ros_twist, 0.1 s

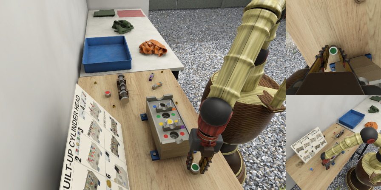R 457 397 40, 0 0 -100, 97 -25 0, 33. Base. Camera 722 709 659, -15 -76 -63, -98 18 1

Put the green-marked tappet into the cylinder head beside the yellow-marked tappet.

twist: {linear: {x: 0.001, y: 0.001, z: 0.115}, angular: {x: 0.00, y: 0.00, z: 0.00}}
gripper: {position: 0.000}
cmd_vel: {linear: {x: 0.000, y: 0.000}, angular: {z: 0.00}}
